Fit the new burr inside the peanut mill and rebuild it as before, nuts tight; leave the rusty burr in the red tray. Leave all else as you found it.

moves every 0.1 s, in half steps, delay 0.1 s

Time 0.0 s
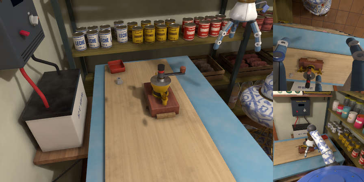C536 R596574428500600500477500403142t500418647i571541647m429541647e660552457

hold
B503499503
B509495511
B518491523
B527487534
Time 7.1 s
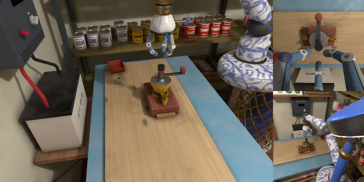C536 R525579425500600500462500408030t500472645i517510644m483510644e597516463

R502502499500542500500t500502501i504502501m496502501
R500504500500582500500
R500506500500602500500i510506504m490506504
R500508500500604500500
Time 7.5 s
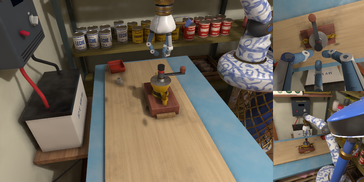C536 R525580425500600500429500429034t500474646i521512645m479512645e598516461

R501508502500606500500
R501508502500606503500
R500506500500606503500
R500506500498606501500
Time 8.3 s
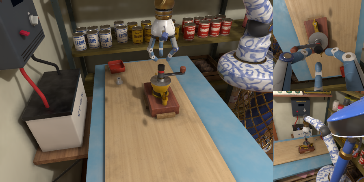C536 R525584425500600500421500562039t500472647i524514646m476514646e600517455

R502506499500606503500
R500506500501604502500
R500508500500604500500
R500508500498606501500
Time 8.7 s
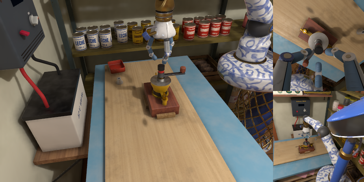C536 R525585425500600500497500600039t500472647i524514646m476514646e602518451

R501508502500604503500
R503506500500598503500
R500504500500562500500
R500500500500524500500
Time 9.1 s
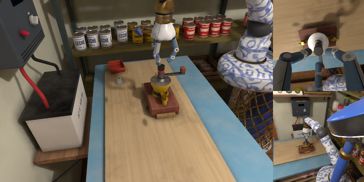C536 R526587425500600500558500581039t500472647i524514646m476514646e603518448

hold
hold
hold
hold
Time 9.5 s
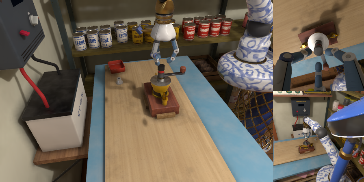C536 R526587425500600500567500575039t500472647i524514646m476514646e603518448

R498510501499500498500
R498522501
R498530501
R500532500t500503500i498499500m502499500
R500526500t500505500i496498500m504498500
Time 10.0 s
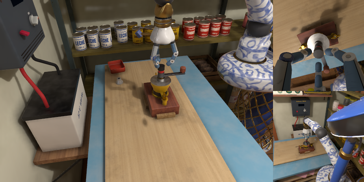C536 R525592425500600499567500575039t500472647i524514646m476514646e602519447

R500516500t500505500
R501508502t500505500i496498500m504498500
Rt500505500i496497500m504498500
Rt500501500i496497500m504497500
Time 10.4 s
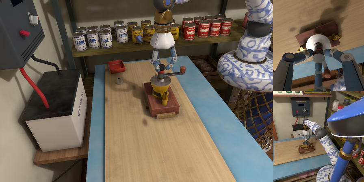C536 R525595425500600499567500575029t500478647i520512646m480512646e602520447

Ri500499500m504497500
Ri501500500m504497500
Rt500514495i485492493m513493493
Rt500523489i474485484m524487485
Rt500525487i471484481m526485481
